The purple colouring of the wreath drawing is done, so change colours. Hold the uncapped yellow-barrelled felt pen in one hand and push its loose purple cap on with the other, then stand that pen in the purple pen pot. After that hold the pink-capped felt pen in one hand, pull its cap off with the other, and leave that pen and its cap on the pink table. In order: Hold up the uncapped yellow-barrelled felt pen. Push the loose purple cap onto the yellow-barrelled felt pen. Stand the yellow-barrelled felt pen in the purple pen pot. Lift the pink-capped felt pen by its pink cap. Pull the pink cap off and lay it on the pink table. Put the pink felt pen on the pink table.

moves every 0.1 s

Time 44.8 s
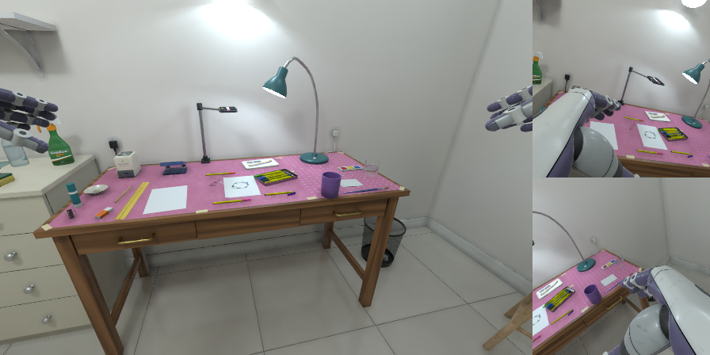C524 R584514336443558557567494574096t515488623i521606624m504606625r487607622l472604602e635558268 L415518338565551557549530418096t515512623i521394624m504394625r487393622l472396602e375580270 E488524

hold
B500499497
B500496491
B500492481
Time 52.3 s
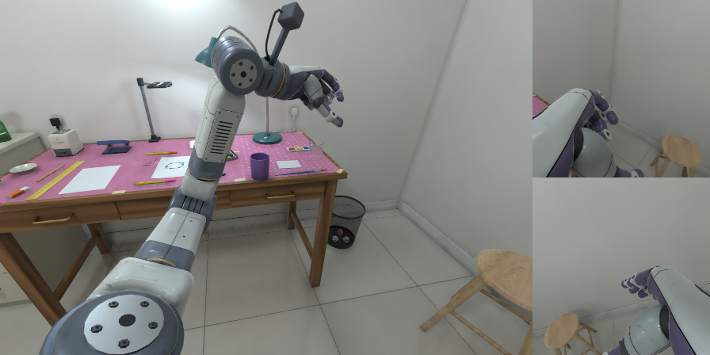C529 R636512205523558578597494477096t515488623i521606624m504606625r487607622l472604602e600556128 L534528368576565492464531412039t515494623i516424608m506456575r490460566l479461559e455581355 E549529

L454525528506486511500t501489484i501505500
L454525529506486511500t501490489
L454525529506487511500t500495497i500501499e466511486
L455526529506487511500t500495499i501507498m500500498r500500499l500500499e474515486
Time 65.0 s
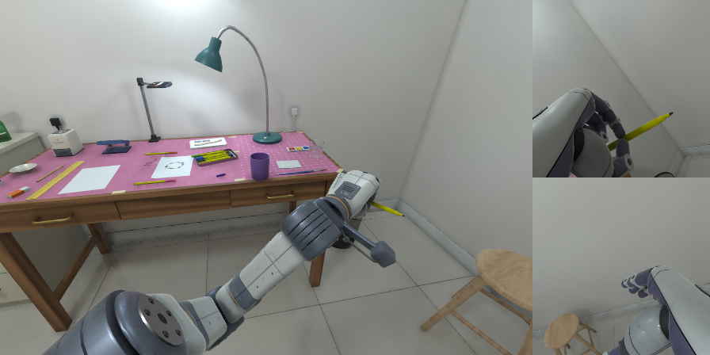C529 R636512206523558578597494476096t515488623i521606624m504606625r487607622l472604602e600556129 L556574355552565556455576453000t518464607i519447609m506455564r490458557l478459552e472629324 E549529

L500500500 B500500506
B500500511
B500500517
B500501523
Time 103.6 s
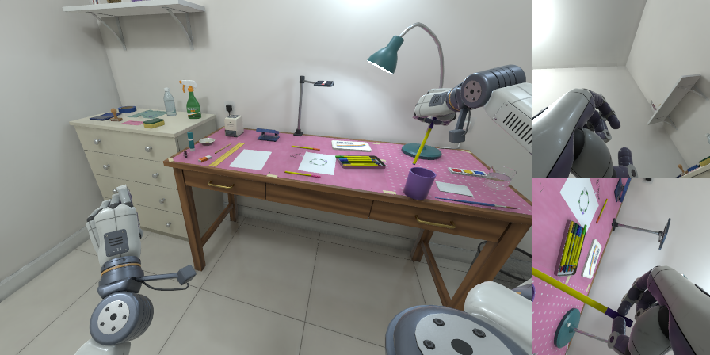C529 R624547419562552558431502572000t519536607i519553608m507545562r490543556l478542551e616550299 L426574353460512591505599489015t517474607i517432608m506457574r490459566l478461559e420627235 E457529

R542515531503501490500
R535515529502501491500
R526512523502500493500
R518509516502500495500
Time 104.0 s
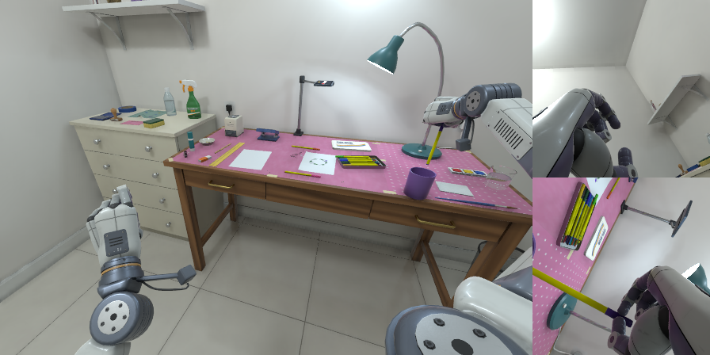C529 R639552430568543559432507573000t519536607i519553608m507545562r490543556l478542551e612552308 L426574353460512591505599489015t517474607i517432608m506457574r490459566l478461559e420627234 E457529

R509504508
R503501503
hold
hold
hold
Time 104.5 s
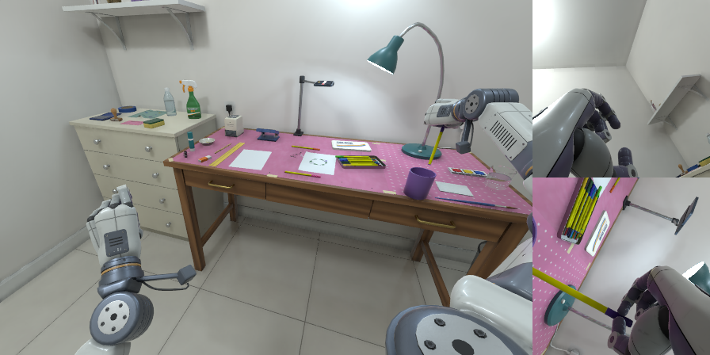C529 R642553432569541560432508573000t519536607i519553608m507545562r490543556l478542551e611553311 L426574353460512591505599489015t517474607i517432608m506457574r490459566l478461559e420627235 E457529

hold
R494505494499501504500
R489513489499501507500
R488525488499501506500
R490536490499501504500t499512495
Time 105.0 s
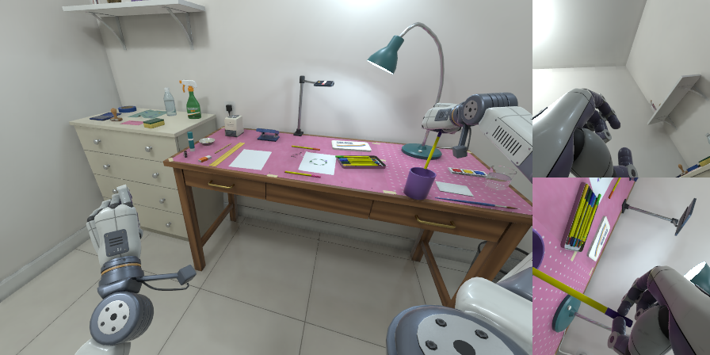C529 R639558429567545558433505574000t519536607i519553608m507545562r490543556l478542551e614553306 L426574353460512591505599489015t517474607i517432608m506457574r490459566l478461559e420627235 E457529

R491543493
R492542493
R494534494
R496525496
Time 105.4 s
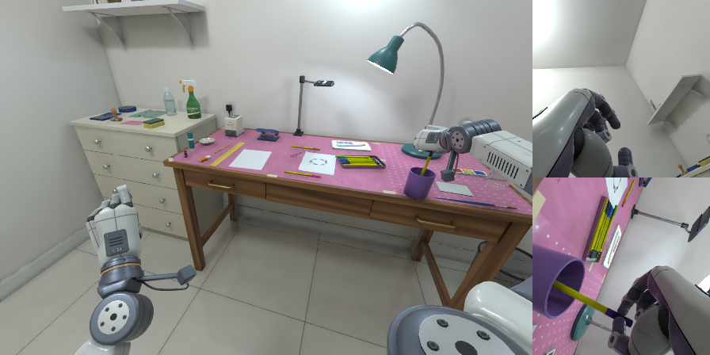C529 R635574426567547558433504574000t518536607i519553608m507545562r490543556l478542551e616553300 L426574353460512591505599489015t517474607i517432608m506457574r490459566l478461559e420627235 E457529

R497515498
R498508499
hold
R500500500
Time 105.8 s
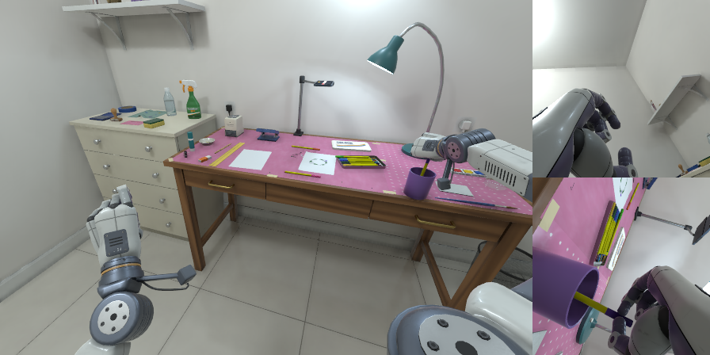C529 R635578425567547558433504574000t518536607i519553608m507545562r490543556l478542551e616553299 L426574353460512591505599489015t517474607i517432608m506457574r490459566l478461559e420627235 E457529

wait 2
R500500500
Rt500509496i503489491
Rt500503499i501496498
Rt500499500i500501500
Rt500496500i500503500
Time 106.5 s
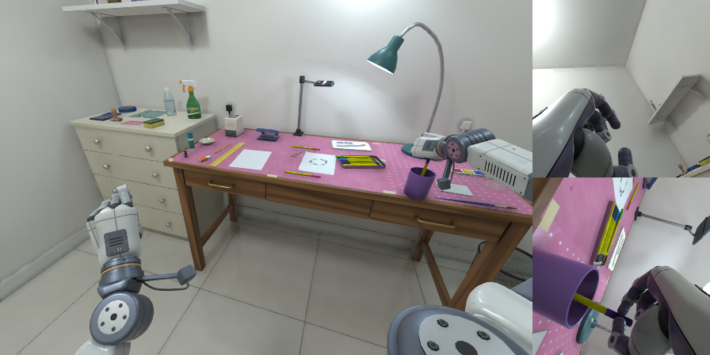C529 R635578425567547558433504574000t519535607i519554608m507545562r490543556l478542551e616553299 L426574353460512591505599489015t517474607i517432608m506457574r490459566l478461559e420627235 E457529

Rt500495500i499505499
Rt499489500i498515499m500499505r500498504l500499504
Rt499492501i498512500m500498507l500499503
Rt499496499i499508500m500499508r500498507l501498506
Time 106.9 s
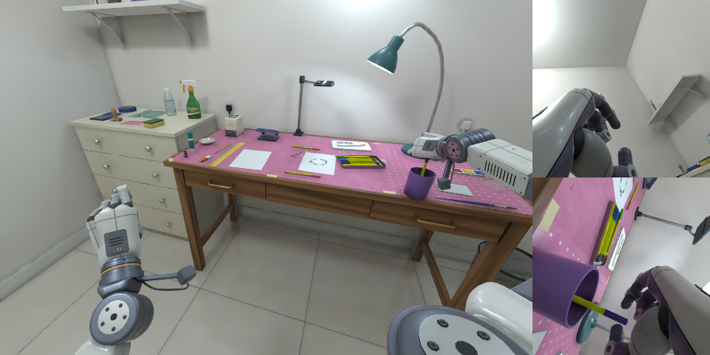C529 R635578425567547558433504574014t518526607i517566607m507544567r490541559l478541554e616553299 L426574353460512591505599489015t517474607i517432608m506457574r490459566l478461559e420627235 E457529

Rm500500506r500500504l501500503
Rm500500505r500500504l500500503
Rl500500502
Rr500500502
